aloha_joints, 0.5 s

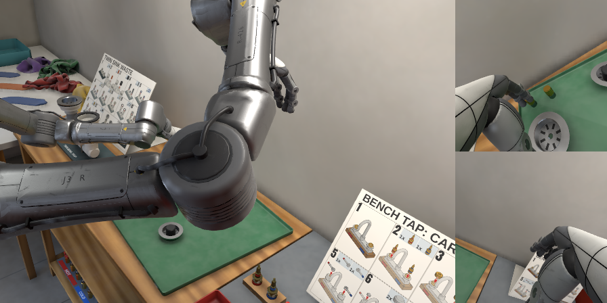R joints 89 54 -48 89 -111 94 -131, 668 -141 489, 0 0 -100, 100 0 0, 104, tips 9 -10 133, 25 112 135, 7 113 135, -11 113 131. L joints 28 40 -33 98 17 -78 60, 689 333 81, 2 0 -100, -95 -33 -2, 96, tips 9 5 134, 26 -107 136, 7 -107 135, -11 -44 71. Torso joints 846. Base. Camera 239 -785 843, 42 75 -51, 88 -46 5
[0.488, 0.702, -0.580, 1.719, 0.291, -1.357, 1.039, 0.93, 0.009, 0.005, 0.134, 0.026, -0.107, 0.136, 0.007, -0.107, 0.135, -0.011, -0.044, 0.071, 1.552, 0.947, -0.842, 1.559, -1.931, 1.648, -2.282, 1.00, 0.009, -0.010, 0.133, 0.025, 0.112, 0.135, 0.007, 0.113, 0.135, -0.011, 0.113, 0.131, 0.846, 0.000, 0.000, 0.000]

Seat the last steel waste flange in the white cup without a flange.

[0.480, 0.694, -0.586, 1.705, 0.278, -1.340, 1.041, 0.92, 0.010, 0.005, 0.134, 0.026, -0.107, 0.136, 0.007, -0.107, 0.135, -0.011, -0.044, 0.071, 1.552, 0.947, -0.842, 1.559, -1.931, 1.648, -2.282, 1.00, 0.009, -0.010, 0.133, 0.025, 0.112, 0.135, 0.007, 0.113, 0.135, -0.011, 0.113, 0.131, 0.846, 0.000, 0.000, 0.000]
